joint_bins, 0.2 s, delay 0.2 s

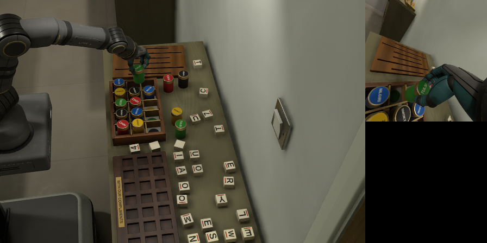R joints 31 19 51 110 7 25 -34, 489 170 132, 0 1 -100, 73 68 1, 32, tips 13 16 104, 18 61 106, 3 60 106. Torso joints 489. Base. Camera 409 -987 1139, 14 66 -74, 98 -17 3

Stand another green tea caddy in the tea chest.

127 129 127 131 127 123 128 56 128 128 128 128 128 128 128 128 128 128 128 128 128
